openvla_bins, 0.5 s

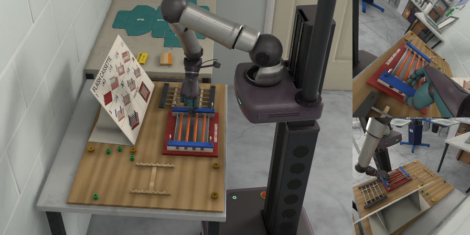R 73 -41 2077, 0 78 63, -13 63 -77, 32, tips 15 23 124, 24 71 126, 6 70 125, -10 41 63, -22 40 57. Base. Camera 1345, -1 -78 -63

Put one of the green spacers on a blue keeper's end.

85 143 83 129 155 150 85 128 128 128 128 128 128 128 128 128 128 128 129 128 128 129 128 128 128
